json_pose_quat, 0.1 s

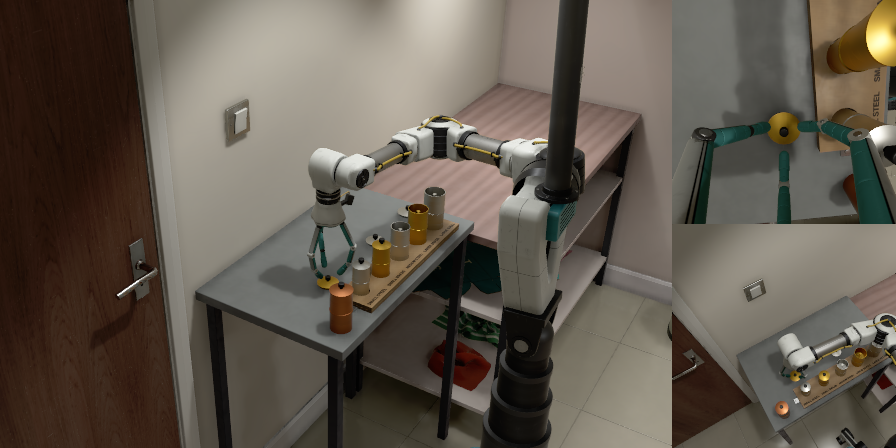R 534 -5 46, 0 0 -100, -76 65 0, 44, tips 0 -28 200, 25 14 200, -24 14 200. Base. Camera -366 1523 1223, 43 -75 -51, -87 -50 0
{"arm": {"position": [0.534, -0.005, 0.046], "rotation": [0.001, -0.421, 0.907, 0.000], "gripper": 0.044, "thumb": [0.000, -0.028, 0.200], "index": [0.025, 0.014, 0.200], "middle": [-0.024, 0.014, 0.200]}, "base": [0.000, 0.000, 0.000]}

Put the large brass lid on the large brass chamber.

{"arm": {"position": [0.533, -0.004, 0.045], "gripper": 0.043, "thumb": [0.000, -0.028, 0.199], "index": [0.024, 0.014, 0.200], "middle": [-0.024, 0.014, 0.199]}}
